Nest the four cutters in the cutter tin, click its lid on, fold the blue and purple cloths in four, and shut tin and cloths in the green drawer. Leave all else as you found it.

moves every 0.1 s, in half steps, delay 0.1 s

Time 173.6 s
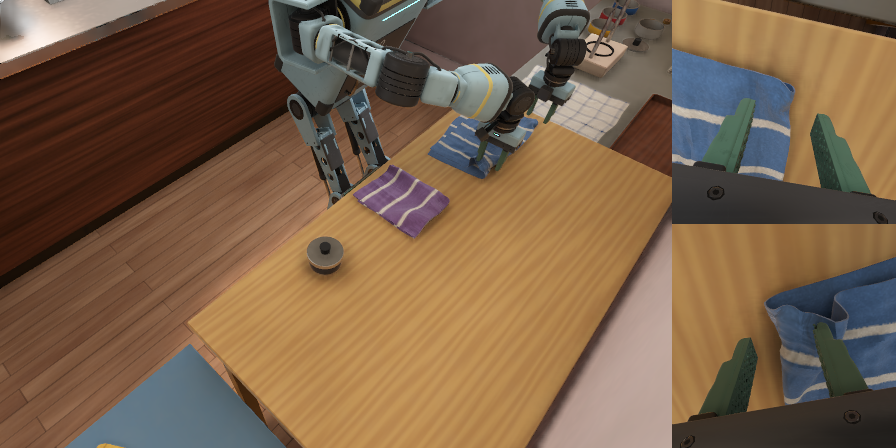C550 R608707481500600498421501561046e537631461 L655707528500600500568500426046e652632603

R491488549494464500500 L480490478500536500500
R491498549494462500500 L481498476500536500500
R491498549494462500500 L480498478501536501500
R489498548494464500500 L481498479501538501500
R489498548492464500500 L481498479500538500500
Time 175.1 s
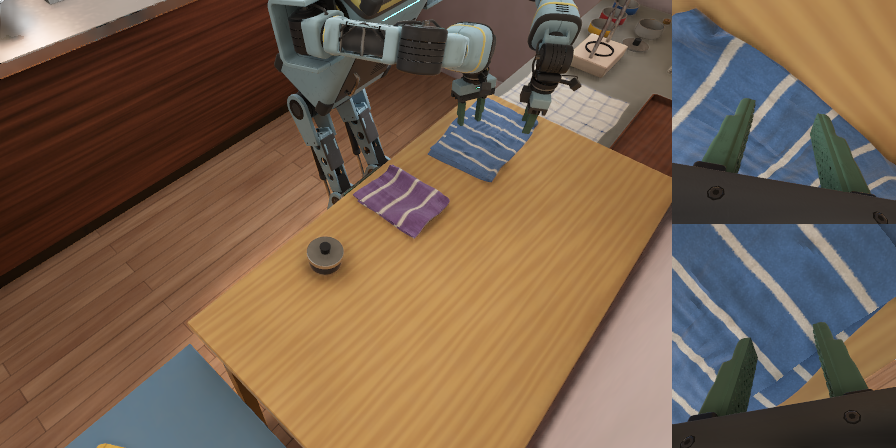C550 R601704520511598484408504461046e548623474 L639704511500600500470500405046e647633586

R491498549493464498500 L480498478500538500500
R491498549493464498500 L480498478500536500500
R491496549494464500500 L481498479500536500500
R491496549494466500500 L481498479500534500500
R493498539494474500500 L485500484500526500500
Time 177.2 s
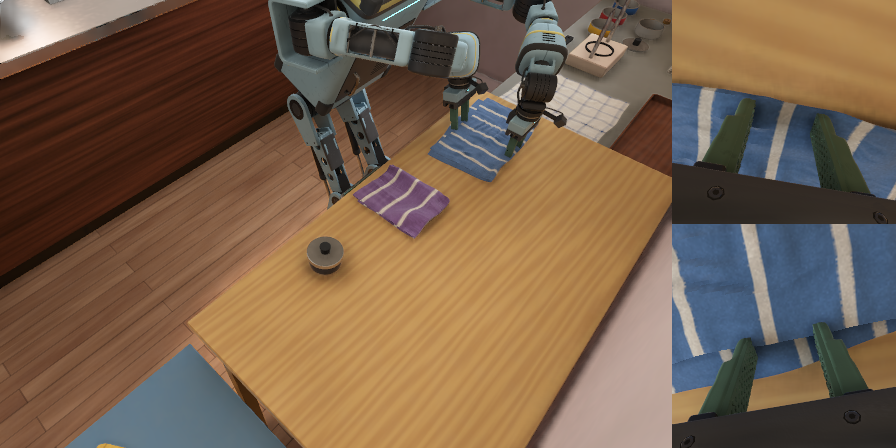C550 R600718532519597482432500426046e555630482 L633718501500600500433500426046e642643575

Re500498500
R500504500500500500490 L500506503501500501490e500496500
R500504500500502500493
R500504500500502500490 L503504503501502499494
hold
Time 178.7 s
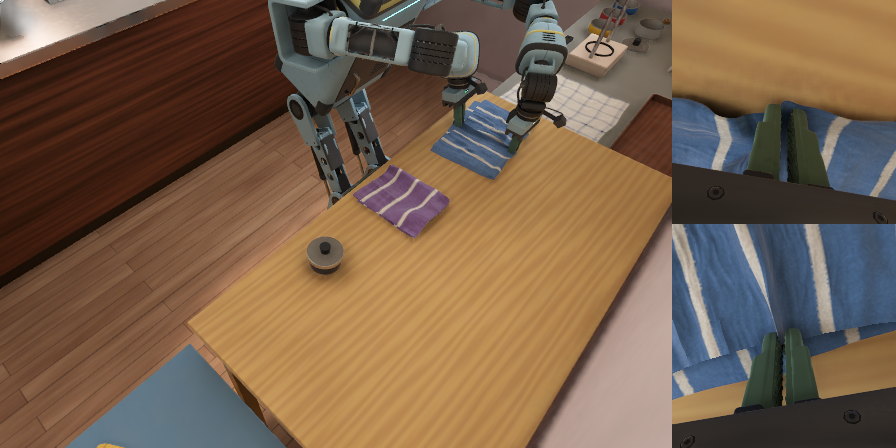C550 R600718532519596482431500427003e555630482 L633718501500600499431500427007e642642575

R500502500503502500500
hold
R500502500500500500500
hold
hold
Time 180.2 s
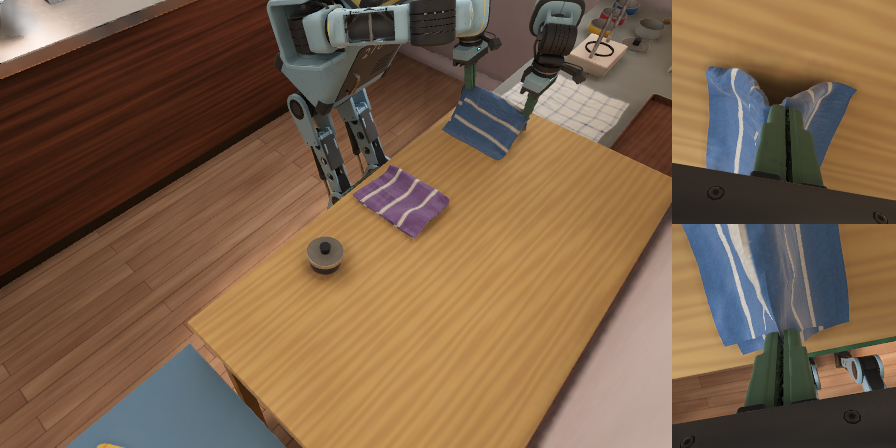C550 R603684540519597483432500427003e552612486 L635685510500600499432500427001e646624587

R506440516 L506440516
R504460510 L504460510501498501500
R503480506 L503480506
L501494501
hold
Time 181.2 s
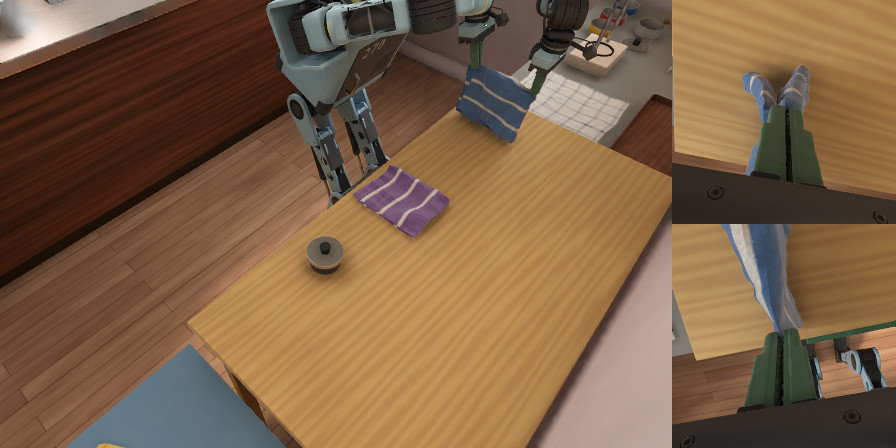C550 R603675543519597482432500427003e552608488 L636675512500600500433500426001e646620589

hold
hold
hold
hold
R489512488 L489512488e495496491
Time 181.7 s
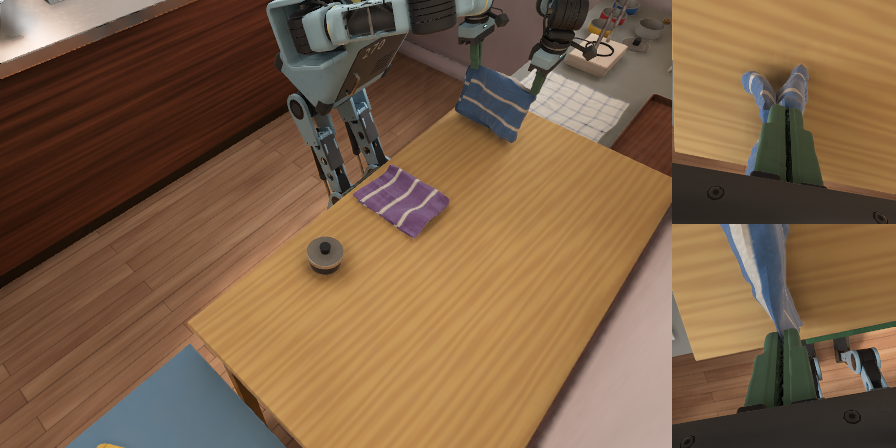C550 R603675542519597482432500427003e552608488 L636675512500600500433500426001e646620589

R478526476e488504478 L478524476
R465542462e480508464 L466542463
R457554453e477516454 L458554451
R453568451e475524449 L454570450
R456570451 L456570451499502499500
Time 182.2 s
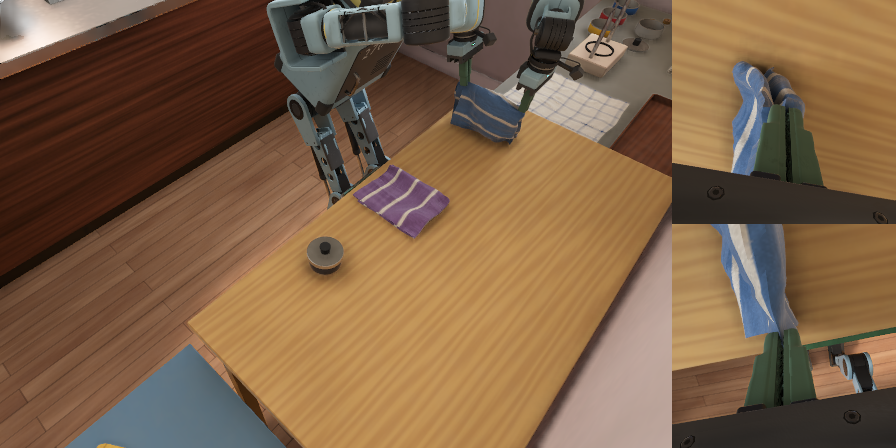C550 R594687532520596482432500427003e547611478 L627687502499600500433500426001e641625578

R454574453 L457576453
R455572454 L457572453
R455572454 L457572453
R455570454 L457570453
R459560458 L462560459
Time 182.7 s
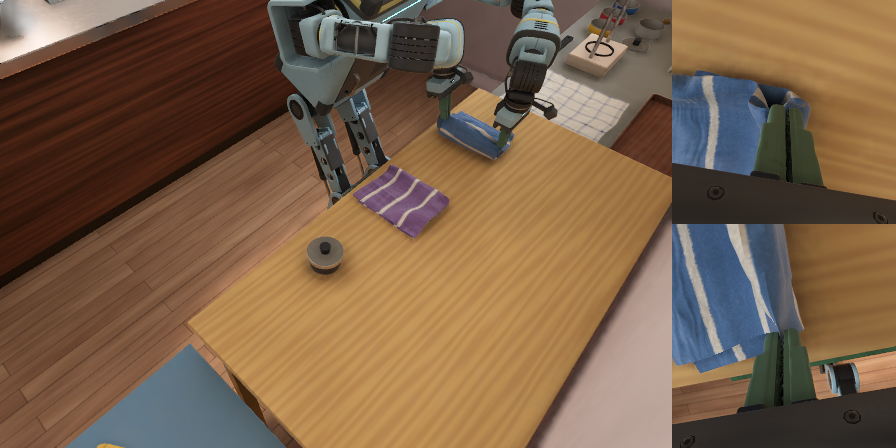C550 R582707519519596482432500427003e540621467 L615707489500600500432500426001e632637563

R466548466501500501500 L466548463
R474534472 L475534469499500499500
R478524479e484508485 L480524478
R486512488 L489514488
R496504496500500500533 L496506496500500500535
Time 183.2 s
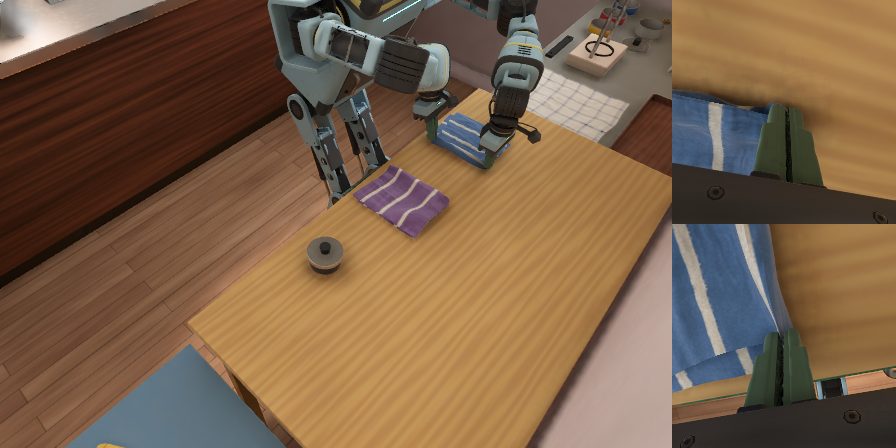C550 R575716512519597483432500427003e535626461 L608716482500600500433500426001e624643555

hold
hold
hold
hold
hold
hold
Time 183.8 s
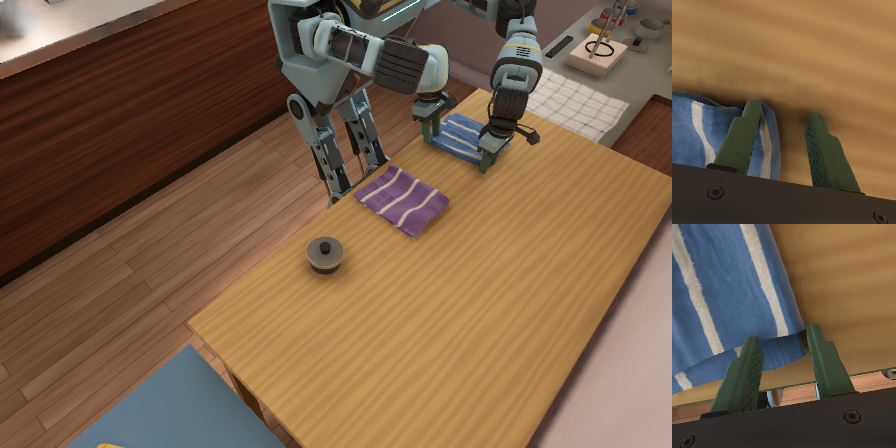C550 R575716512519597483432500427036e535626461 L608716482500600500433500426036e624643555

hold
R500484500 L500486500
R500466500 L500466500
R500446500 L500444500
R500432500 L501430501
R501424499 L501422499
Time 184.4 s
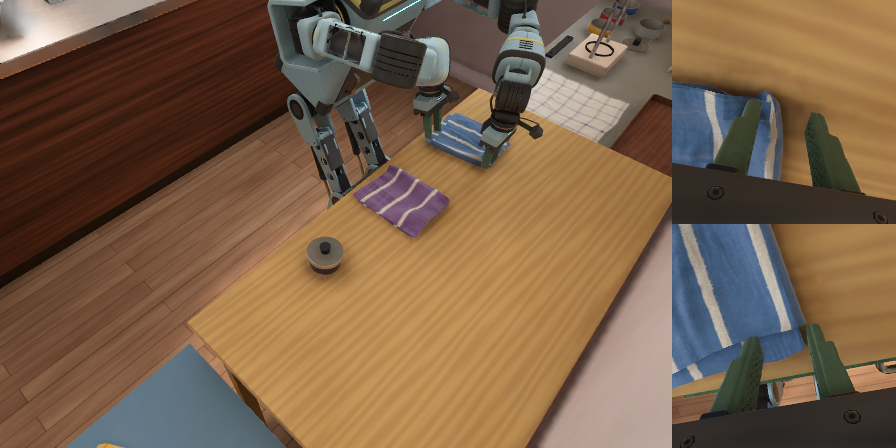C550 R575707512519597483432500427036e532619461 L608707482500600500433500426036e625637556

R500428500e476448506 L499428499
R500444500 L500446500e498466504
R500462500 L500464500
R501480499 L501478499
hold
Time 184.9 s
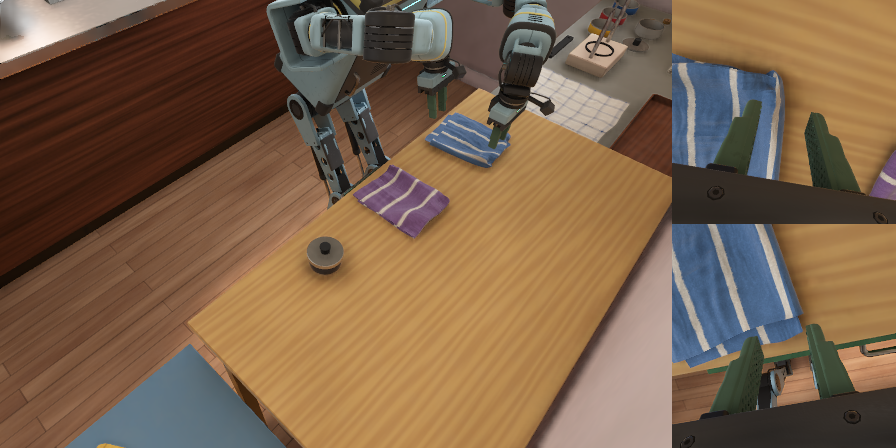C550 R575692512519597483432500426036e527609461 L608692482500600500432500426036e625630557

hold
hold
R501500499500506497496 L518500505499500499510
R506502497502516496500 L539500510497500497500
R507502496505526493500 L563500516496500496500
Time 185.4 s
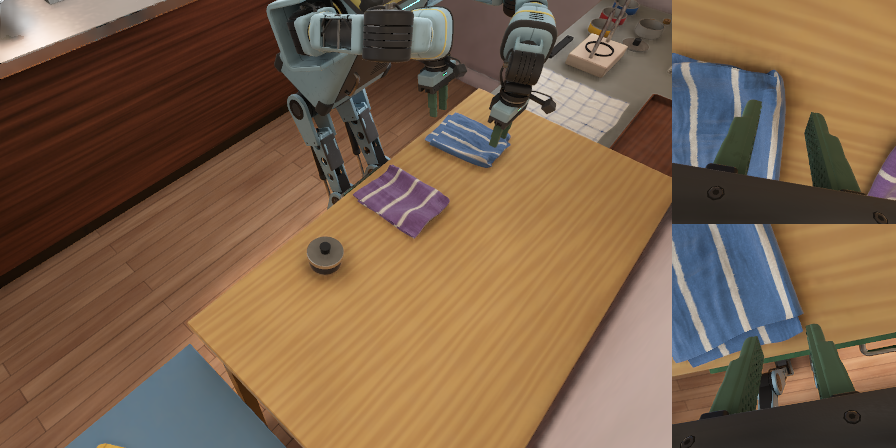C550 R576692512520596483430501429032e527610461 L611692482501600500432500426046e627630559

R510502496508532490500 L581502521495500494500
R510502496508534488500 L592500524493500493500
R509502495506536489500 L595500524493500493500
R507502496506536489500 L595500524493500493500
R510502496508536488500 L592502524495500494500
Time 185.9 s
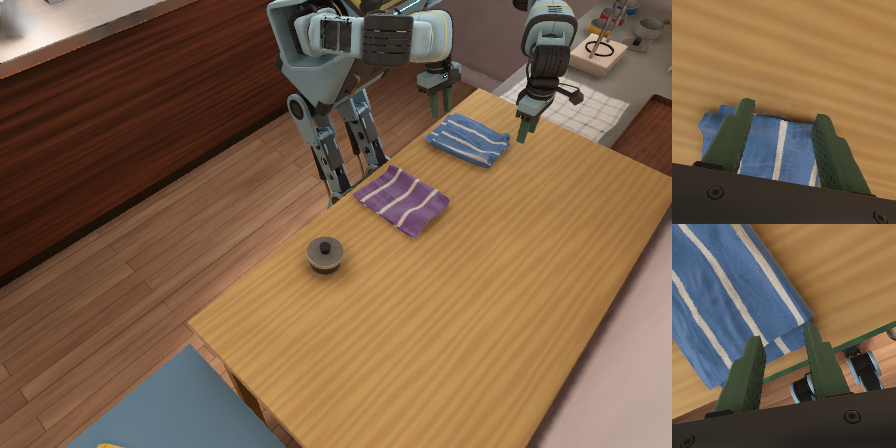C550 R578692511523596482412513454032e527612460 L634692488507600494432500426046e637630570

R509502495508536488500 L591500523495500494500
R509502495508536490500 L584500521495500494500
R509502495508534490500 L564500517495500494500
R509502495506534489500e503504500 L542500510
R507502496506536489500e503498500 L521500505
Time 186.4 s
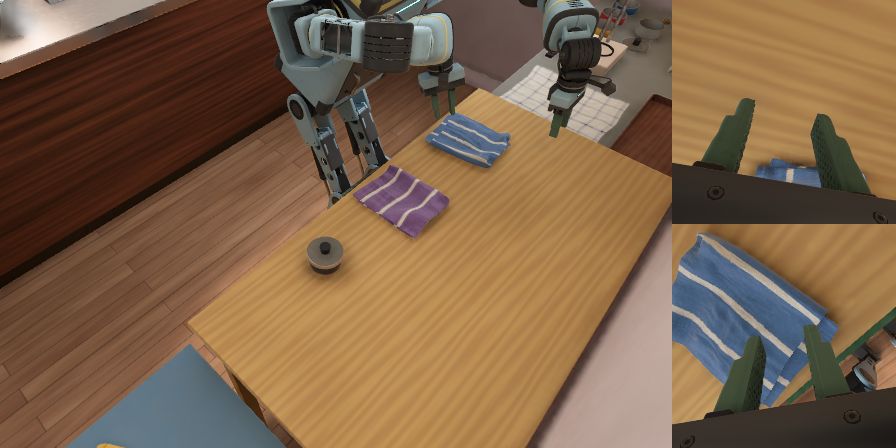C550 R581693509527594480404525487032e527614459 L656692493512599489433500426046e642631577

R507502496508536488500
R509502495508536488500 L500498500499500499500
R509502495506536489500 L500502500
R509502495506536489500
R509502495506536489500
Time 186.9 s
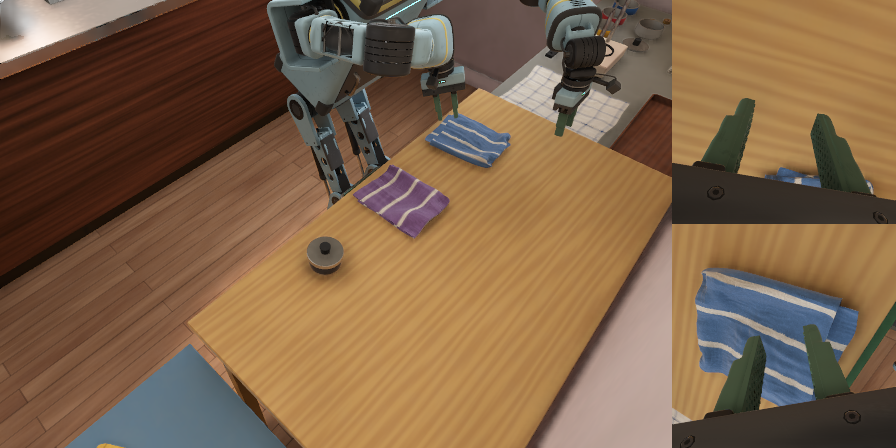C550 R583693508530593477409535521032e528616459 L657692494513598488433500426046e642631577

R509502495508536488500
R509500495508534488500e504504502
R509502495508534490500
R509502495508532490500
R506502495506526492500
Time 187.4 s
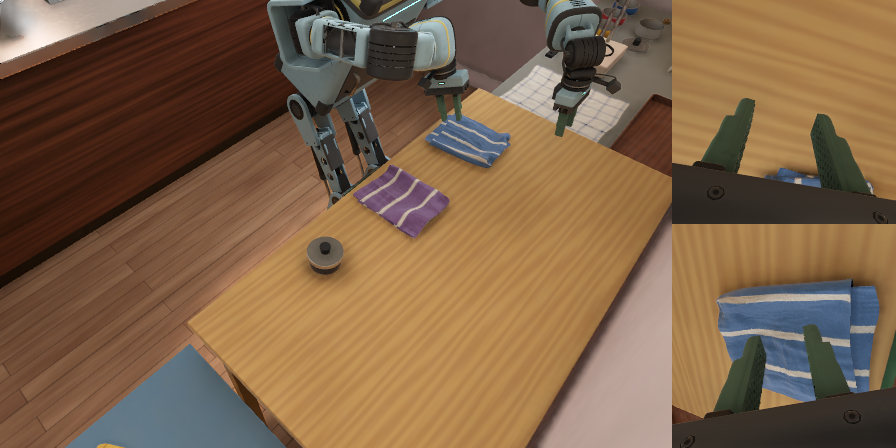C550 R585694507531591473425541552032e530618459 L657692494513598488433500426046e642631577

R504500496503518494500
R501500499500510497500
hold
hold
hold
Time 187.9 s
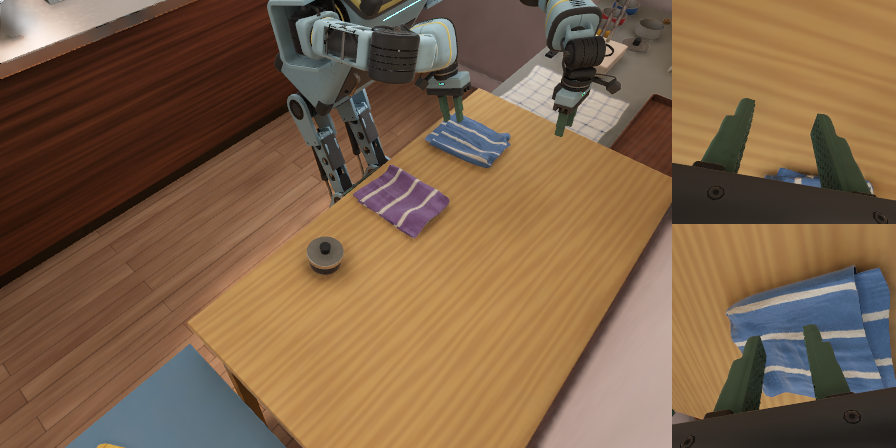C550 R586694506531591471434542561032e530619460 L657692494513598488433500426046e642631577

B499498500
B495494500
B489488500
B483482500
B479477500
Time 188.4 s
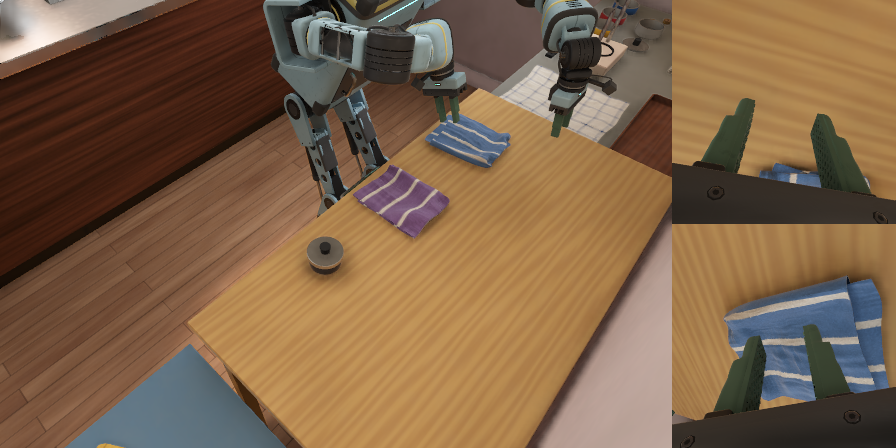C550 R580694505531591471433542561032e524619459 L651692493513598488433500426046e636631577

B475473500
B472469500
B470466500
B468465500
B468465500
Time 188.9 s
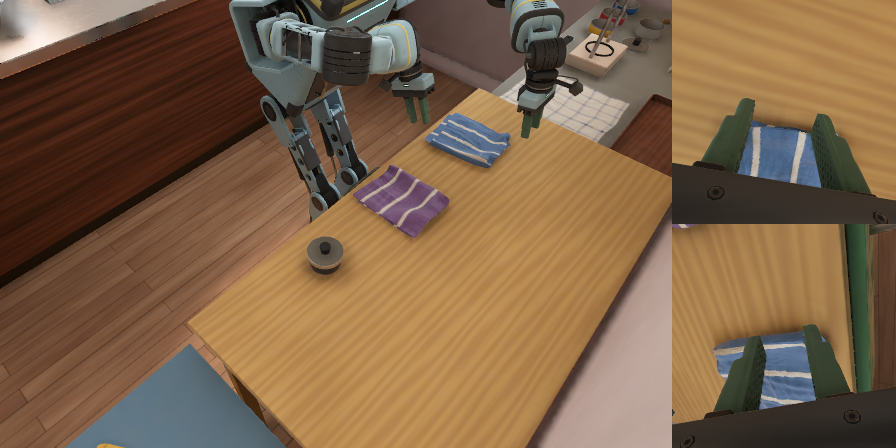C550 R557694503531591471433542561032e501619457 L628692491513598488433500426046e613631574

B469466500
B471468500
B474472500
B478476500
B483481500
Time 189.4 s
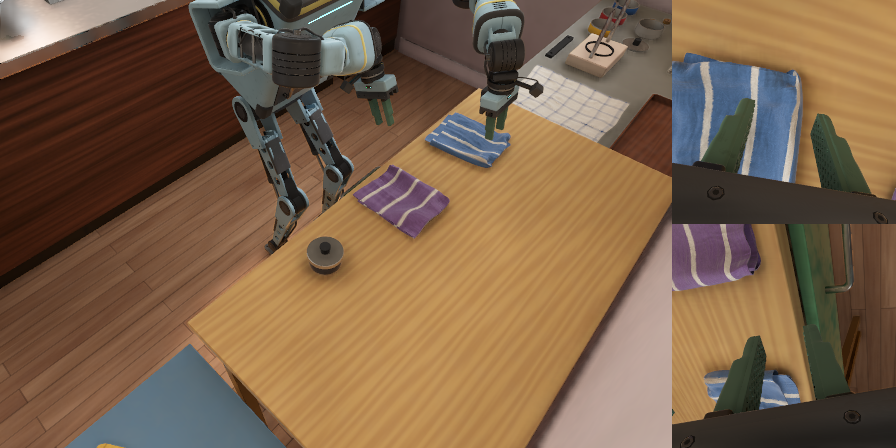C550 R534694501531590471433543561032e479619455 L605692489513598488433500426046e591631572

B488487500
B493493500
hold
hold
hold
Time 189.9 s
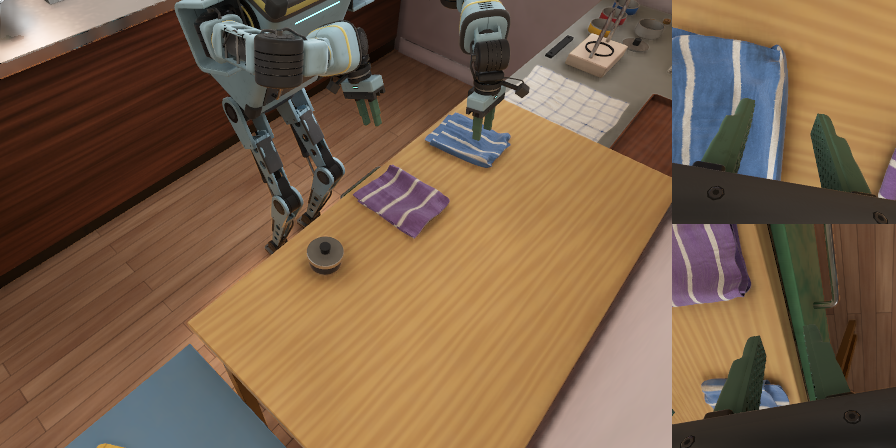C550 R529694501531591471433543561032e474619455 L601692489513598488433500426046e585631572

hold
hold
hold
hold
hold
R499518501
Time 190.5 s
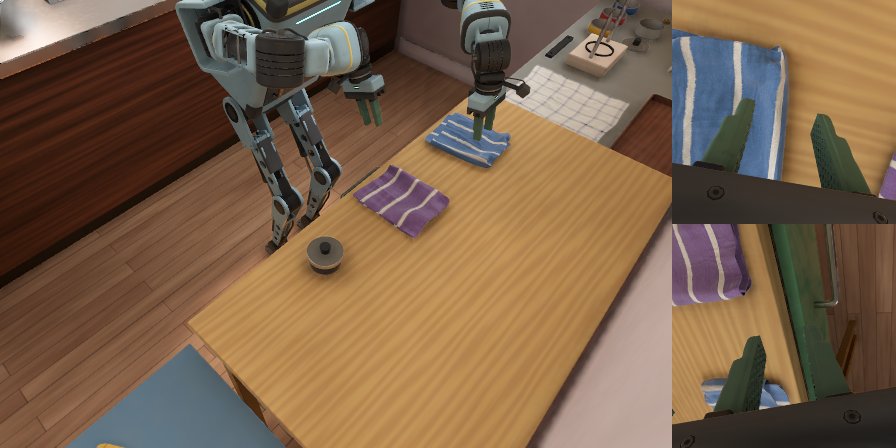C550 R529694501531591471433542561032e474619455 L601692489513598488433500426046e586631572

R497538503
R494562503
R494580503
R493590504e520558501
R493592507e520558504
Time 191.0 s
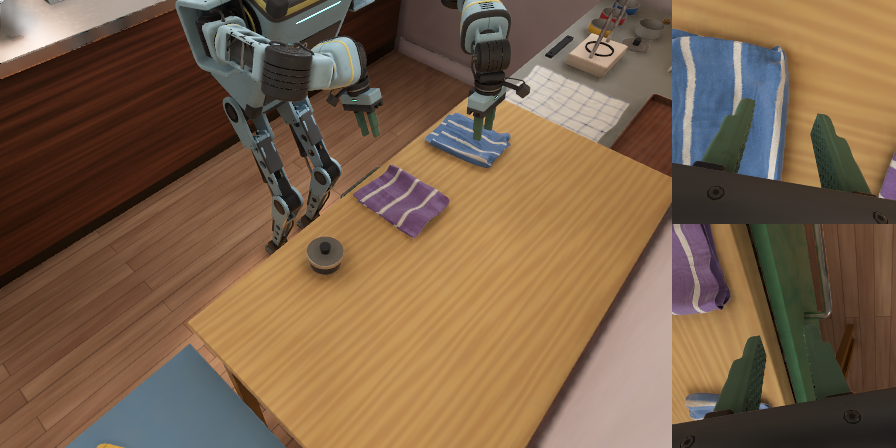C550 R528709501531591471433542561032e478631455 L601692489513598488433500426046e586631572

R493590507e518562508
R493582504e514560509
R494562503e507544505
R496544501e504528502
R499520501
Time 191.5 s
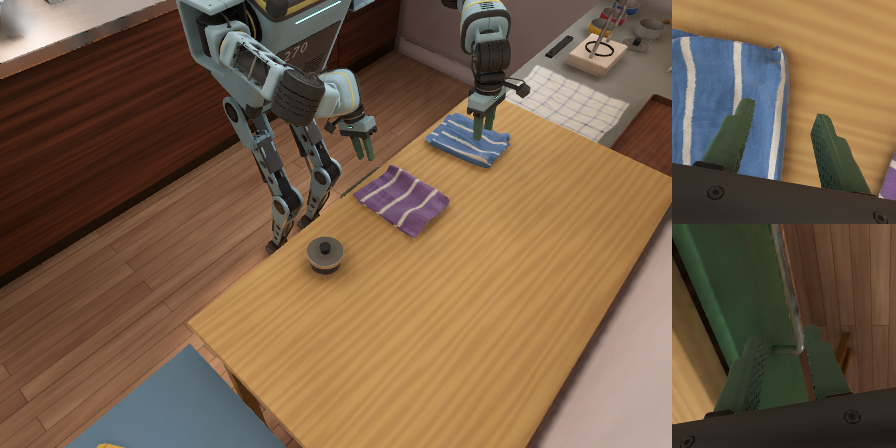C550 R527730502531590471433543561032e482644457 L601692489513598488433500426046e585631572

R499506501
hold
hold
R506518495
R512534489
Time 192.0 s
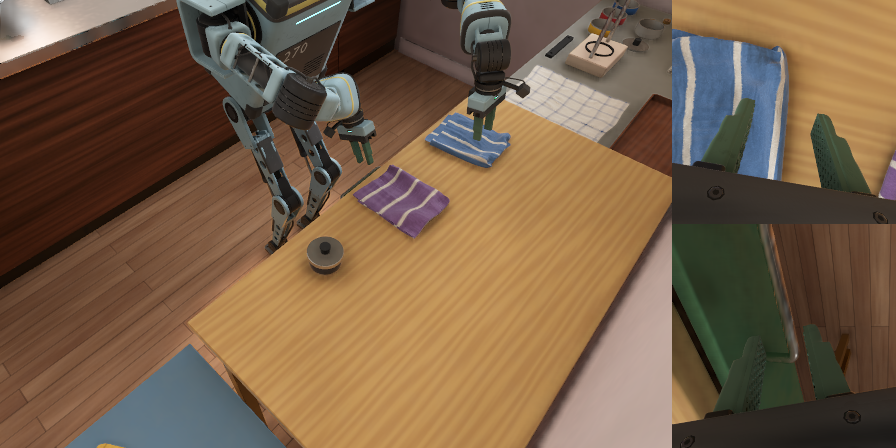C550 R527732502531590471433543561032e482646457 L601692489513598488433500426046e586631572

R515544487
R515544487
R513540488
R510532491
R506518495
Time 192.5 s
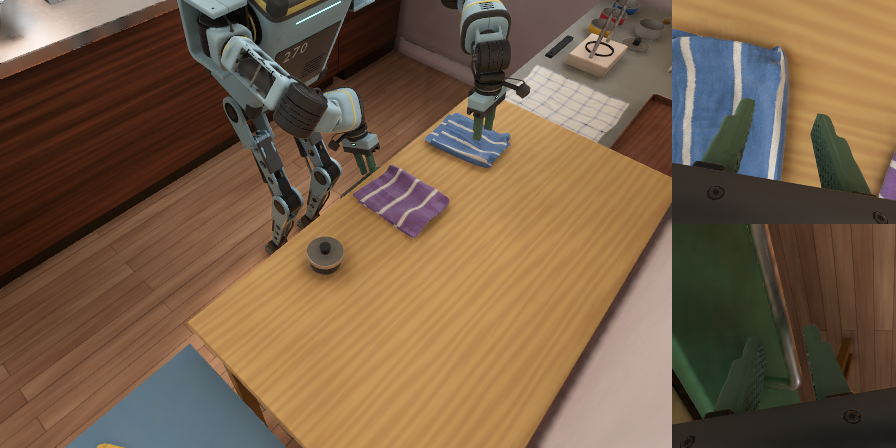C550 R531743499531590471433543561032e482653458 L601692489513598488433500426046e586631572

hold
hold
R500500500500498500468
hold
hold
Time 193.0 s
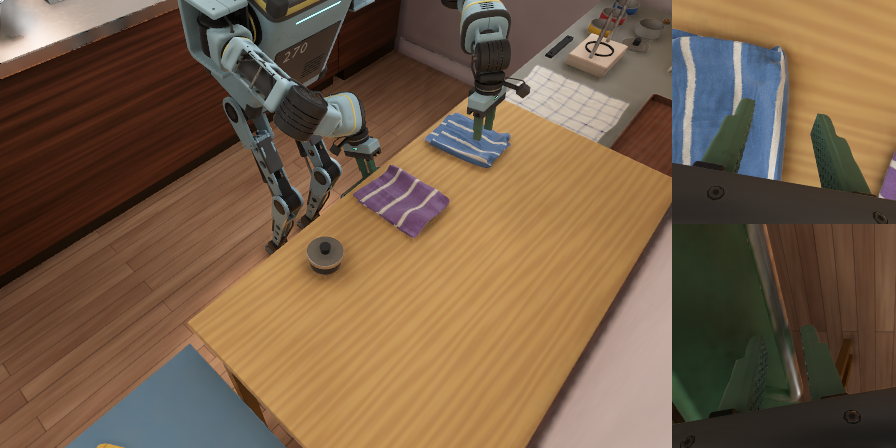C550 R531745498531591471433543561014e482653458 L601692489513598488433500426046e586631572

hold
hold
R501498499500500500500
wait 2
R488498511
R472498526e504502504
R447498549503500503500e508506509
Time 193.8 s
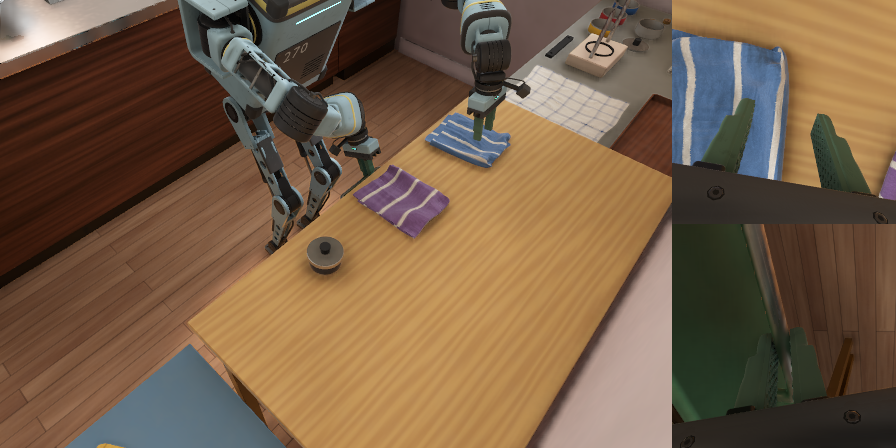C550 R530745499532590470434544561012e482654458 L601692488513598488433500426046e586631572

R428498566507500507500e508514509
R419498574511500512500e507520510
R420498573513500515500e505520509
R420498570516498518500e504520510
R420498570518498519500e502522509
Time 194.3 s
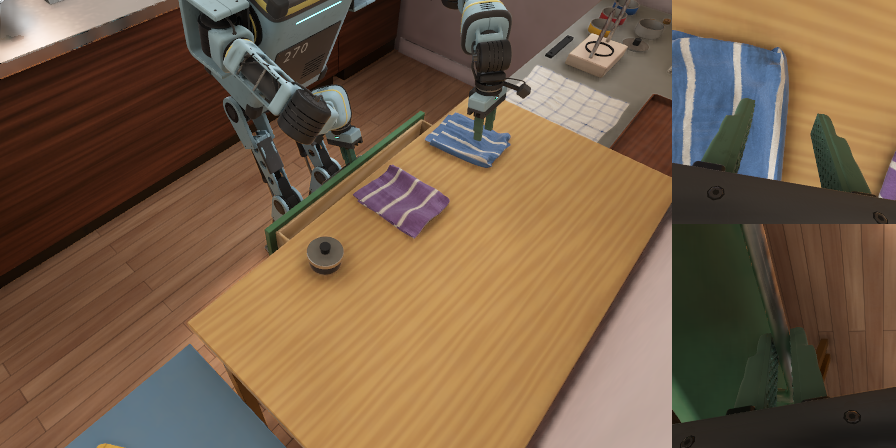C550 R514745514525594477431534564012e484658461 L601692489513598488433500426046e586631572

R417498573518500519500e504524510
R417498573518500519500
R417498573518500519500
R419498571519500521500
R418498570519500521500e502534517
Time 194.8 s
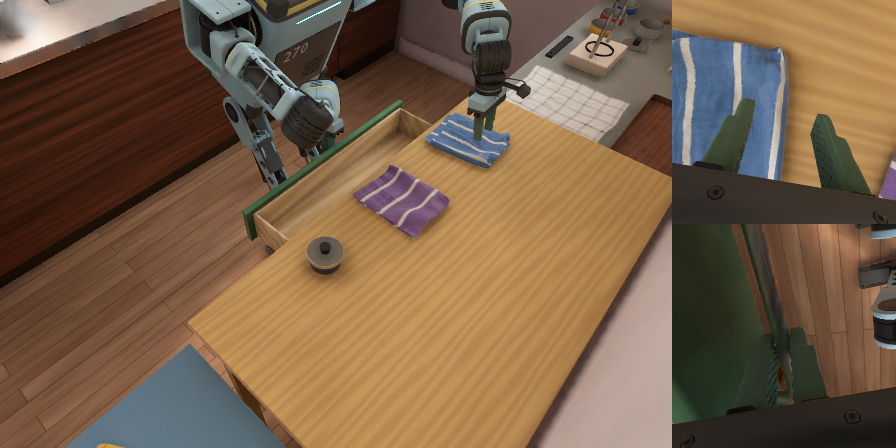C550 R496745531511599489427516567012e485666464 L601692489513598488433500426046e586631572

R420498567518500519500e503534519
R432498556515500516500e502530517
R446498544512500513500
R465498527508500509500
hold
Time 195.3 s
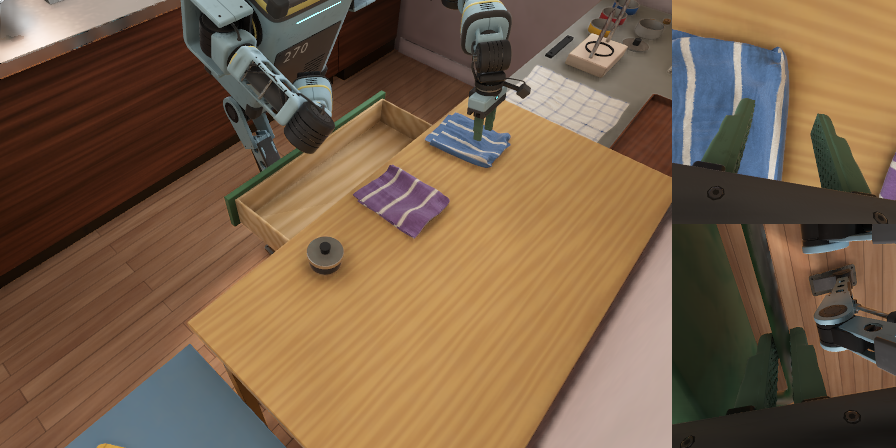C550 R484745542502600498426503568012e486672468 L601692489513598488433500426046e586631572

hold
R485498508504500504522
hold
hold
hold
hold
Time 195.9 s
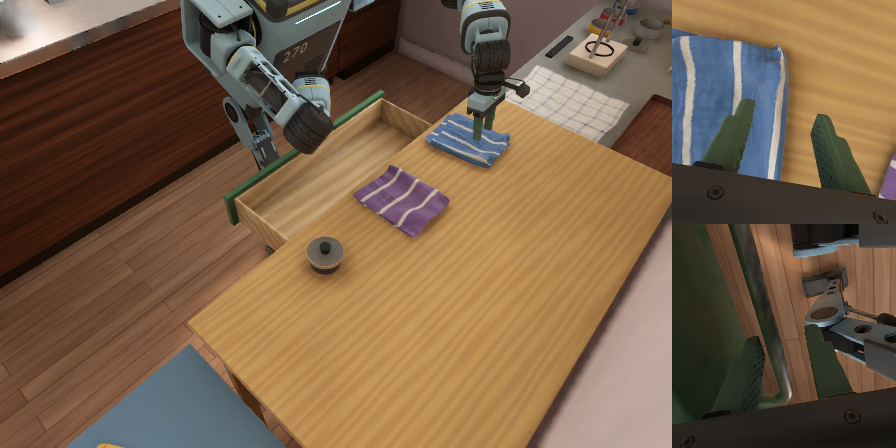C550 R482745543501600500426501568034e485672468 L601692489513598488433500426046e585631572

hold
hold
R499500501
hold
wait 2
R501480501 L507508499
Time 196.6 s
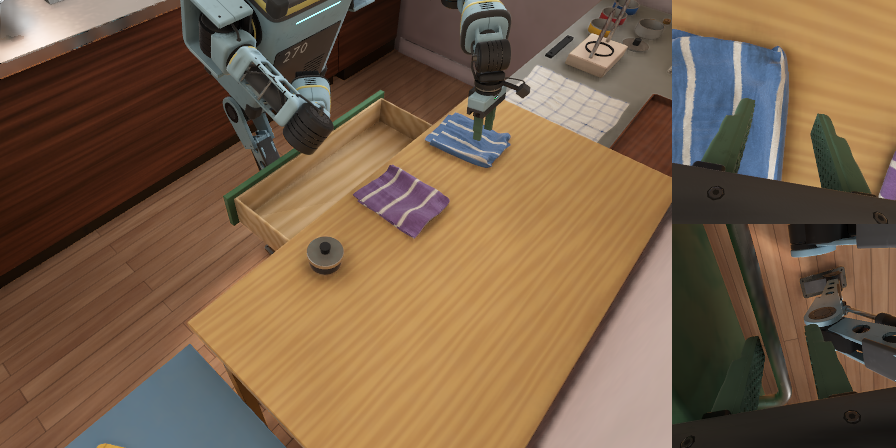C550 R482745543500600500426500568034e485672468 L601692489513598488433500426046e586631572

R506454503 L517518498
R516430512 L526530496
R529414520 L530534494
R542408513e531440510 L527528494
R551414500e519432497 L519520497
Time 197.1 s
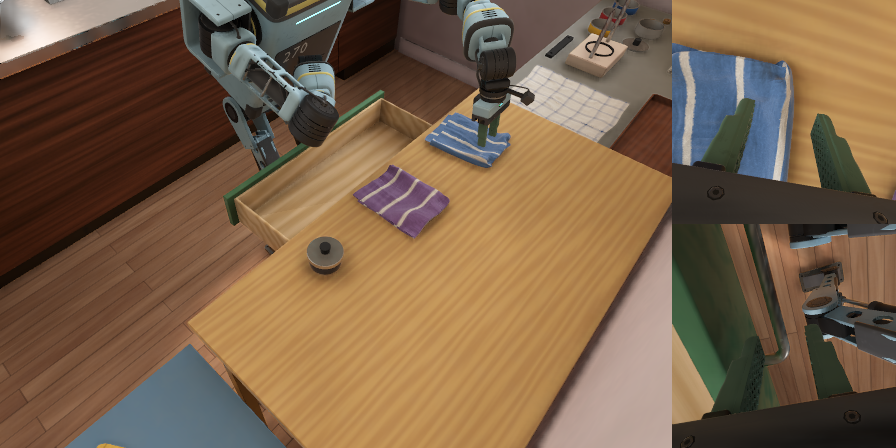C550 R487728546500600500426500568034e491662469 L607699488513598488433500426046e584636569

R564434469 L509510498
R573452444
R578462431500500500500
R578464429
R580464430
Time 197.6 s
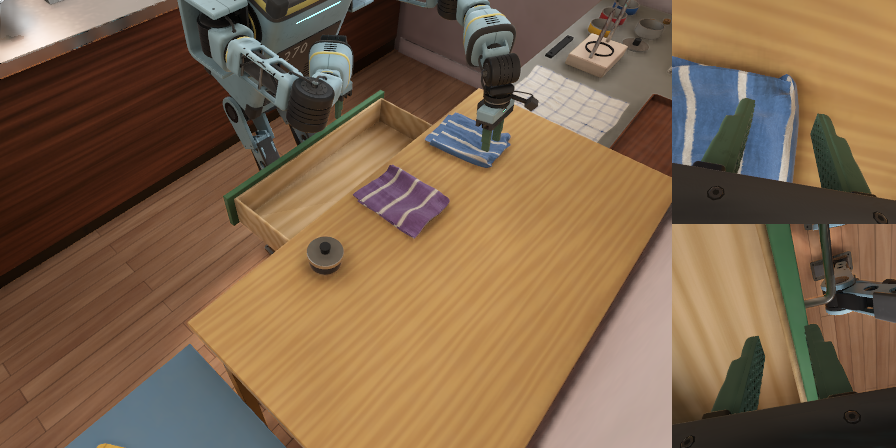C550 R505712534500600500426500568034e484648459 L608701487513598488433500426046e584637569

R581464432497496500512
R584468434496488498500
R585472442494480500500
R576480458492472500500
R565488476490466498500
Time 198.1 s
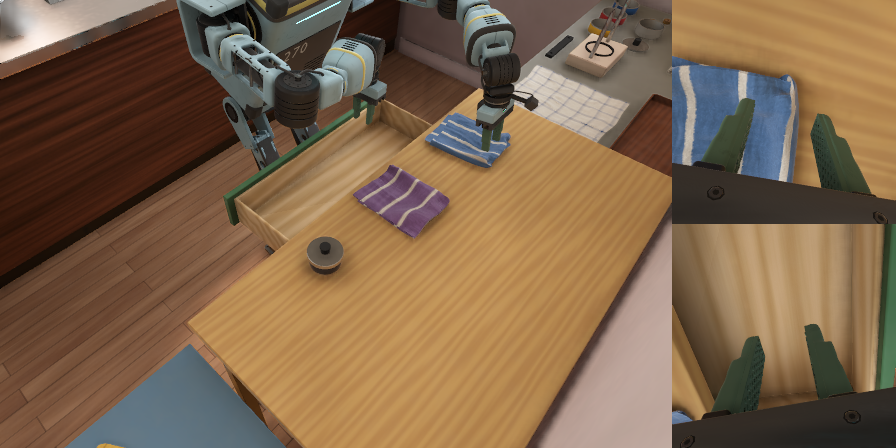C550 R527703517500600497419501559034e482641457 L608700487513598488433500426046e584637569

R553496487490464498500
R547498492492462500500
R543498493492462500500e523484522
R543498493490462498500
R543498496490462498500
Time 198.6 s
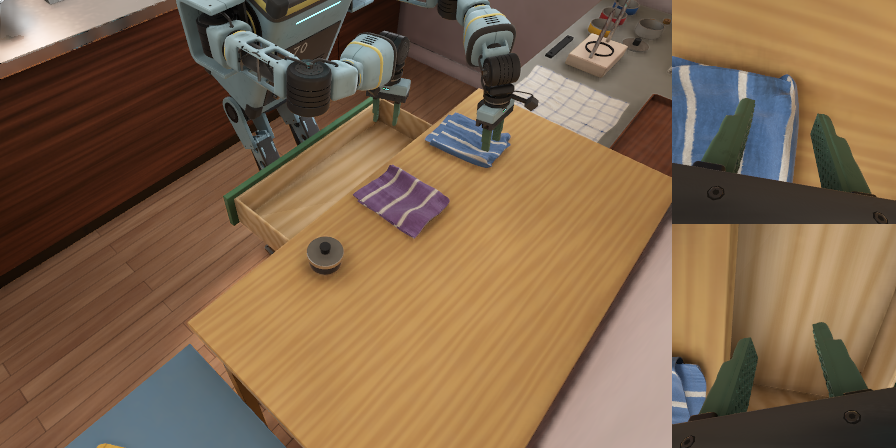C550 R541702514502599489404505528046e489638463 L608700487513598488433500426046e584637569

R541500495490464498500
R541498495490464498500
R541498495492462500500
R543498496492462500500
R543498496492464500500
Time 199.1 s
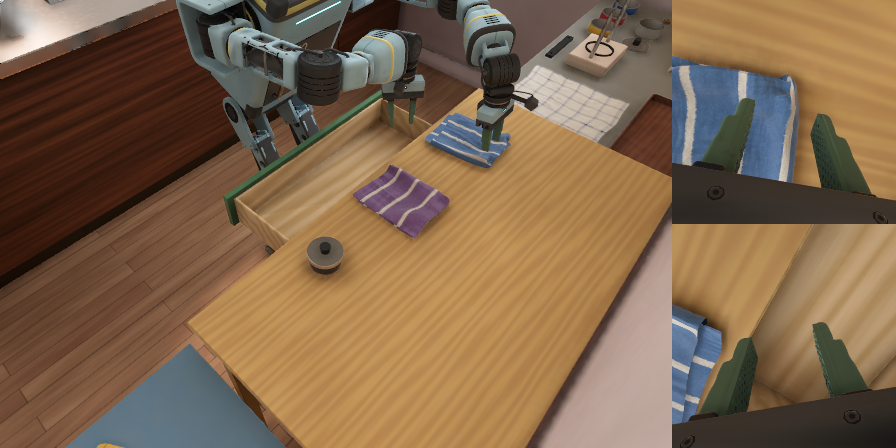C550 R552701512508598483401507492046e494636469 L608700487513598488433500426046e584637569

R543498496490464498500
R541500495490464498500
R543498496492462500500
R544498495492462500500
R545498496490462498500
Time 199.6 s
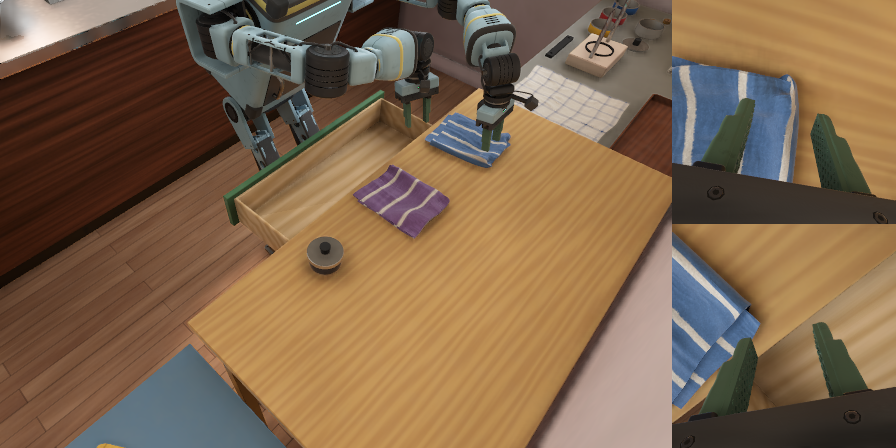C550 R564701511515596478409505458046e498636474 L608700487513598488433500426046e584637569

R545498496490464498500
R545496496492464500500
R543498496492466500500
R536498497493472498500
R524498497496482498500
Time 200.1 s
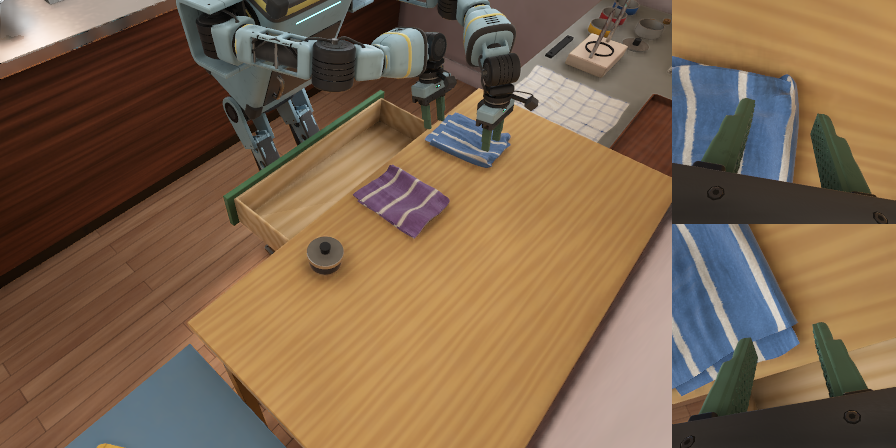C550 R576700510523594477428501431046e501636479 L608700487513598488433500426046e584637569

R511500501497490500500
R504500502
hold
hold
R497516497 L499514499
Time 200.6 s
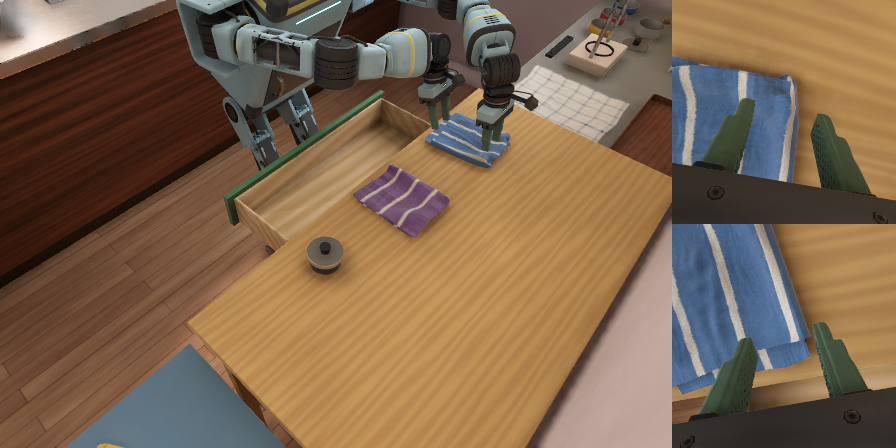C550 R579700510525594477433499426046e502636480 L608700487513598488433500426046e584637569

R496534496 L496532498
R494552497 L492552500
R496558496 L492558500
R496552496 L493552498
R497538497 L496538498
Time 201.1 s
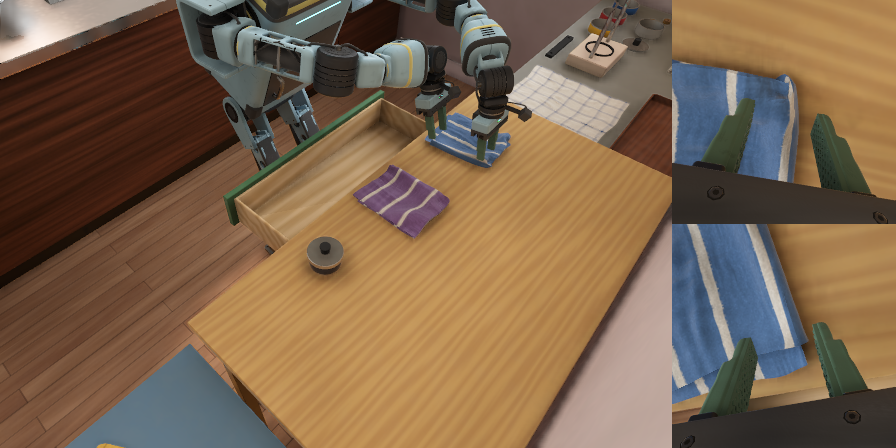C550 R578712509525594476433499426046e502643480 L607712487513598488433500426046e584644568

R497528500 L497528500
R499522501 L500522500
R500512500 L500512500
R500504500501500499493 L500504500500502500492
hold
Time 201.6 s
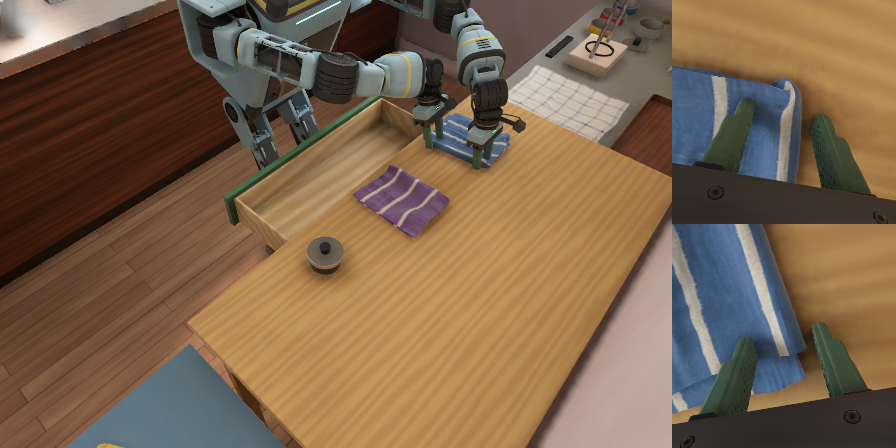C550 R577717509525594477433500426046e501645480 L606717487513598488433500426046e583646567

R499502499500500500490 L500502500500500500485
hold
R500502497500502503490 L500500500500500500490
R501502499501502501490 L500500500501502501490
R500502500500500500494 L500500500501502501493
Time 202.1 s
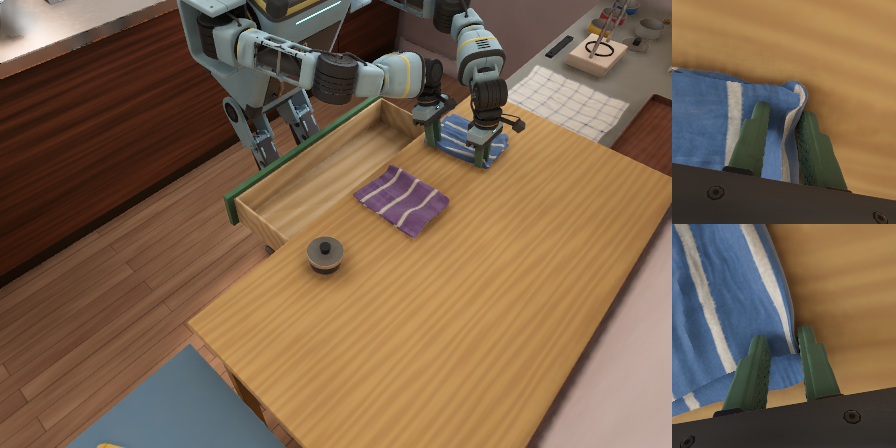C550 R577717509525594477432500427021e502645480 L606717487513598488432500426021e583646567

hold
R500500500500502500492 L501500499499500499494
hold
R500502500500500500495
L501502501500502500500
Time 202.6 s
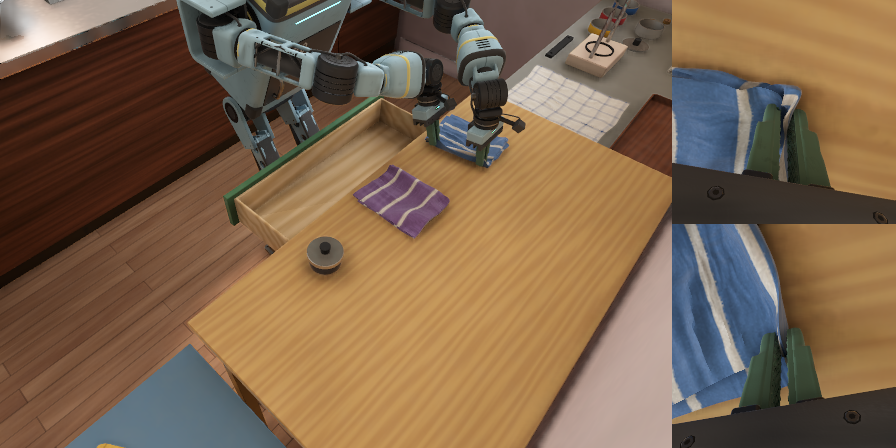C550 R577717509525594477431501427004e501645480 L606717487513598488432500427008e583646567

R500500500
hold
hold
hold
R500484500 L500484500500498500500
R500464503499498501500 L499464501500496500500
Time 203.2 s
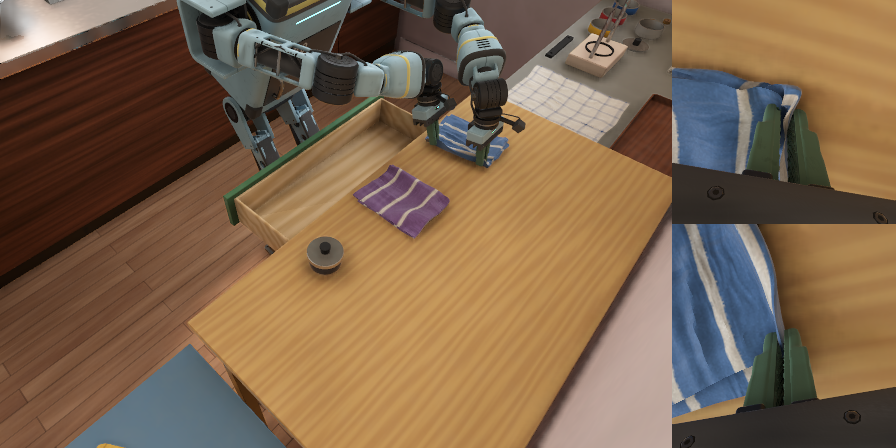C550 R577716509525594477432501427003e501645480 L606716487513598488431500427007e583645568

R495440507 L494440505500496500495
R490422512 L488424511
R487408515 L484408512
R484402518 L480402513
R482400519 L478400515
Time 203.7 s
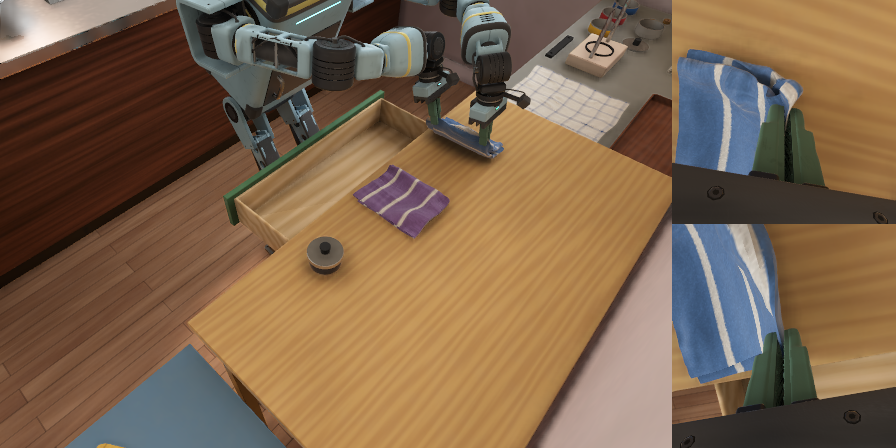C550 R574695512525594477433500426003e500632478 L603695490513598488433500426003e586633573

R479402522 L476404519501500501500e502440523
R466418534503500503500 L463418531503500503500
R451440550504500504500 L447440546504500504500
R436476564505500506500 L432476559505500506500
R427504569507500507500 L426504567507500507500
